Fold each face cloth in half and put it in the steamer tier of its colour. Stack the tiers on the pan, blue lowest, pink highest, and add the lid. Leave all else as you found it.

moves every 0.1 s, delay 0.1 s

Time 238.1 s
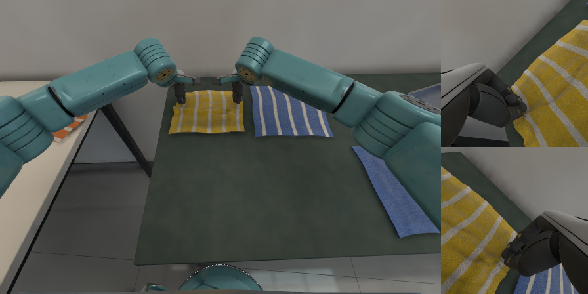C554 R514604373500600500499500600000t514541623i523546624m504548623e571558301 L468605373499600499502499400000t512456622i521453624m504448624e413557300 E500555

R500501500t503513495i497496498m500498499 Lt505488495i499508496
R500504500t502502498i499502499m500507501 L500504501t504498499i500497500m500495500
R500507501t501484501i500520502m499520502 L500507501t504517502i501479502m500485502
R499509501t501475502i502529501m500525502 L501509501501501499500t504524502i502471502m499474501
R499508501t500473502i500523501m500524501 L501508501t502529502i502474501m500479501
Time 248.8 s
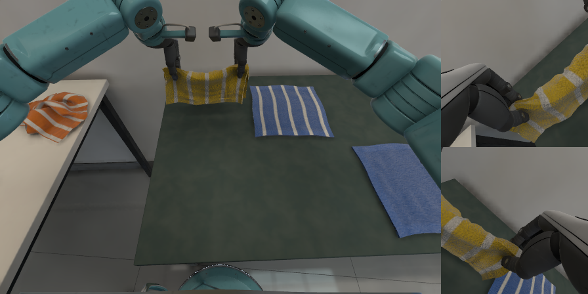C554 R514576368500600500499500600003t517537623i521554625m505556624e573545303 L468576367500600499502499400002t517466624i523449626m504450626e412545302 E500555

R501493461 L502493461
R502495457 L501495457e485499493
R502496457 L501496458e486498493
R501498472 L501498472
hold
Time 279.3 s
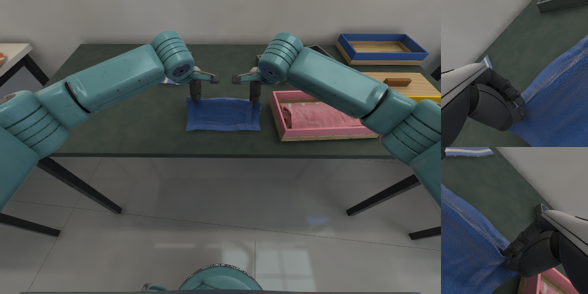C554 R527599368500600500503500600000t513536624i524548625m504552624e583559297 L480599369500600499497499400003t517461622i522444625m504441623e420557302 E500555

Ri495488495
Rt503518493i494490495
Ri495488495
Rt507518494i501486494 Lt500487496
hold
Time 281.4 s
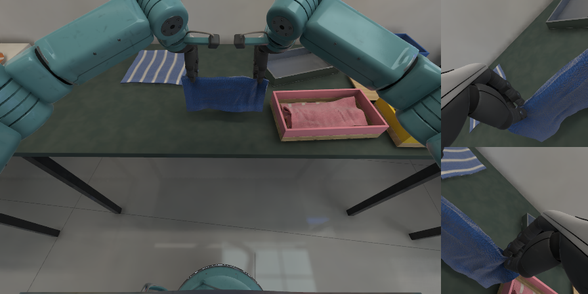C554 R526576365500600500503500600000t511537624i521548625m504553624e584548300 L480576366500600500497500400002t516461623i522445626m504443623e418545304 E500555

R501483475 L500483475
R501487478 L500487477
R500493488 L499493488
L499499497
R500501500499499500500
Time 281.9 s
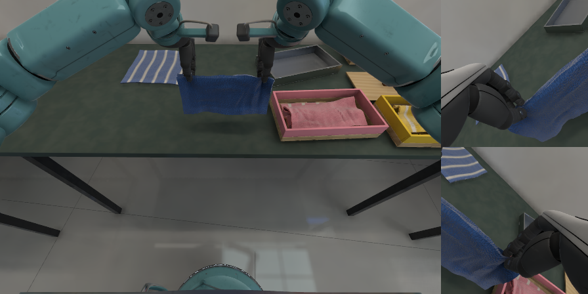C554 R526569355500600500503500600000t511537624i521548625m504553624e587546299 L480570356500600500497500400002t517461623i522445626m504443623e415544303 E500555

hold
hold
hold
B500499500
B502496499
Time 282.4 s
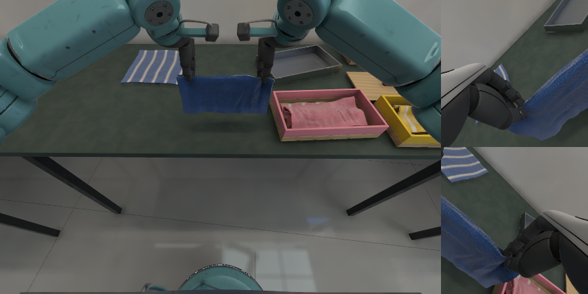C554 R526570355500600500502500600000t511537624i521549625m504553624e587546299 L480570356500600500497500400002t517461623i522445626m504443623e415544303 E500555

B506492498
B510486497
B514480496
B518474495
B521469493
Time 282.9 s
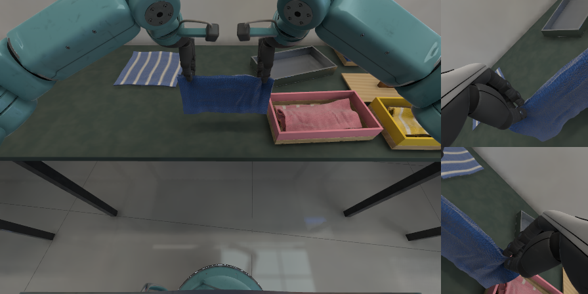C554 R526570355500600500502500600000t511537624i521548625m504553624e589546300 L480570356500600500497500400002t517461623i522445626m504443623e417544305 E500555

B524464492
B527460492
B530456491
B532452490
B534449489
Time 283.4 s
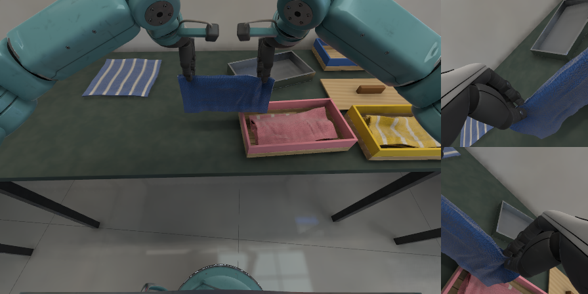C554 R526570355500600500502500600000t511537624i521548625m504553624e591546300 L480570356500600500497500400002t517461623i522445626m504443623e419544305 E500555

B536446489
B538444488
B539442488
B540441488
B540441488
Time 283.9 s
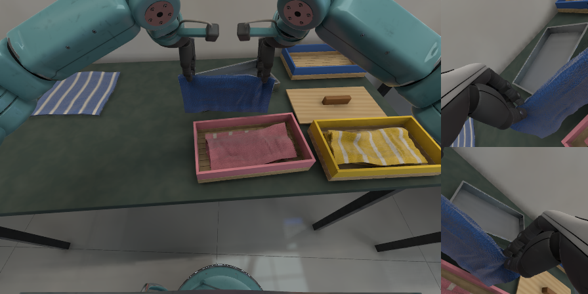C554 R526570355500600500502500600000t511537624i521548625m504553624e591546300 L480570356500600500497500400002t517461623i522445626m504444623e419544306 E500555

B540441488
B540441488
B539442488
B538444488
B536446488
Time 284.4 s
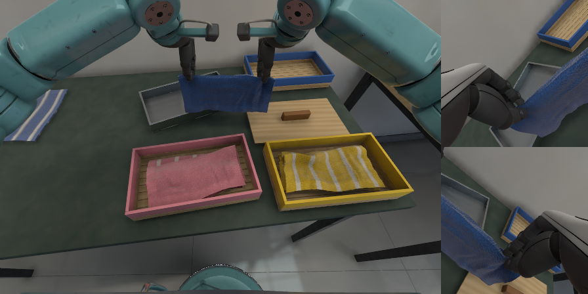C554 R526570355500600500502500600000t511537624i521548625m504553624e591546300 L480570356500600500497500400002t517461623i522445626m504444623e418544305 E500555

B534448489
B532452490
B530456491
B528460492
B524464492
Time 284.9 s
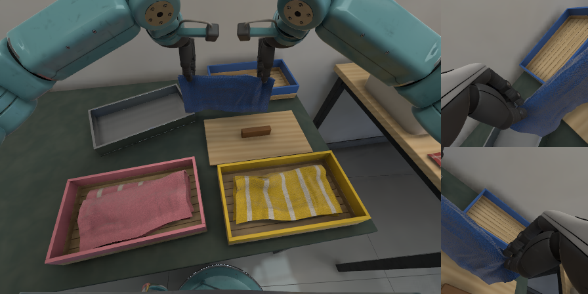C554 R526570355500600500502500600000t511537624i521548625m504553624e590546300 L480570356500600500497500400002t517461623i522445626m504444623e417544305 E500555

B521469493
B517474495
B514480496
B510486497
B506491498
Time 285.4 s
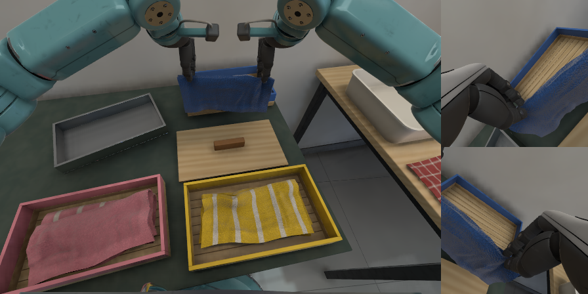C554 R526570355500600500502500600000t511537624i521548625m504553624e587546299 L480570356500600500497500400002t517461623i522445626m504444623e415544303 E500555

hold
hold
hold
hold
hold
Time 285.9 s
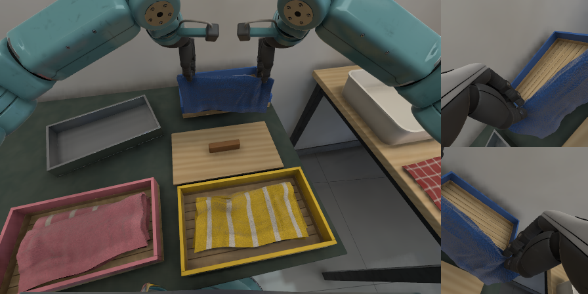C554 R526570355500600500502500600000t511537624i521548625m504553624e587546299 L480570356500600500497500400002t517461623i522445626m504444623e415544303 E500555

hold
hold
R500500500 L500500500
hold
hold
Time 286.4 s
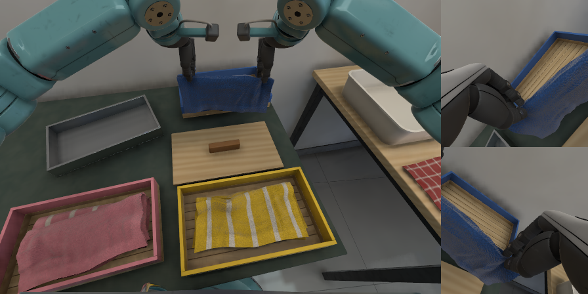C554 R526570355500600500502500600000t511537624i521548625m504553624e587546299 L480570356500600500497500400002t517461623i522445626m504444623e415544303 E500555

hold
hold
hold
hold
hold
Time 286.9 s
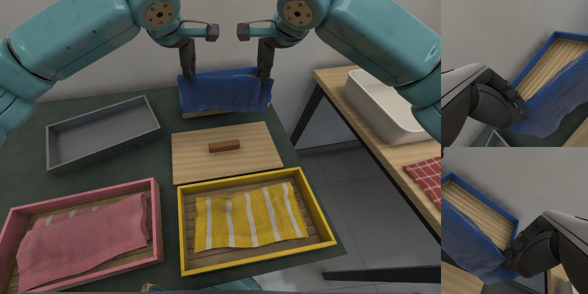C554 R526570355500600500502500600000t511537624i521548625m504553624e587546299 L480570356500600500497500400002t517461623i522445626m504444623e415544303 E500555

hold
hold
hold
hold
hold
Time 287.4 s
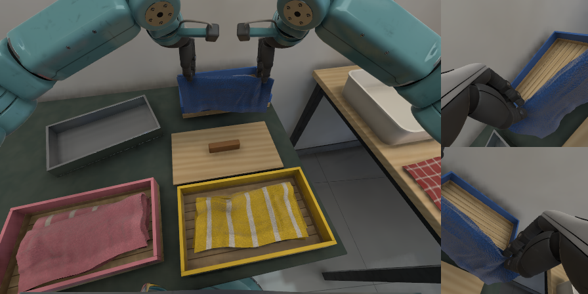C554 R526570355500600500502500600000t511537624i521548625m504553624e587546299 L480570356500600500497500400002t517461623i522445626m504444623e415544303 E500555

hold
hold
hold
hold
hold
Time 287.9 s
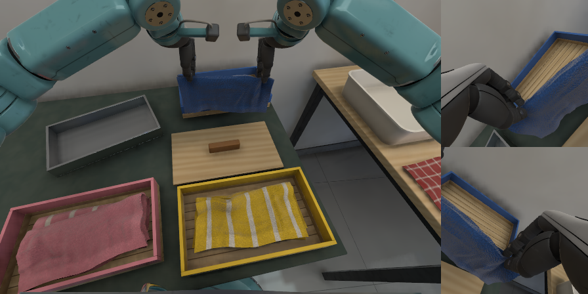C554 R526570355500600500502500600000t511537624i521548625m504553624e587546299 L480570356500600500497500400002t517461623i522445626m504444623e415544303 E500555

hold
hold
hold
hold
hold
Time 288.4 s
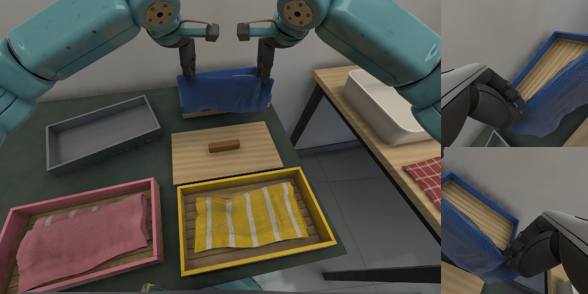C554 R526570355500600500502500600000t511537624i521548625m504553624e587546299 L480570356500600500497500400002t517461623i522445626m504444623e415544303 E500555

hold
hold
hold
hold
R504505504500497500500 L503505501500497500500
